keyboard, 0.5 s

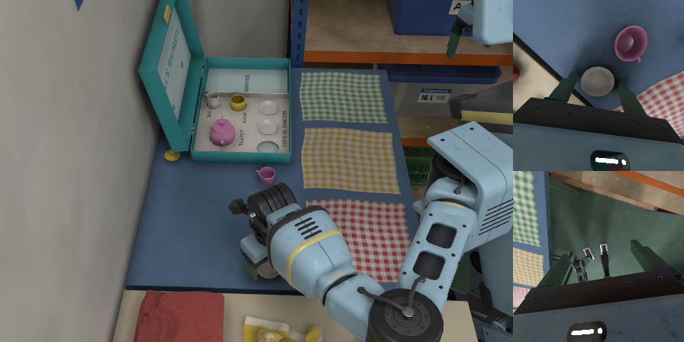R 547 782 1117, 0 100 0, 90 0 43, 110. L 26 930 566, -1 100 5, 79 -2 61, 74. Base. Camera 948, 0 75 66, 100 0 0

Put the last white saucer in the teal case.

L> x6
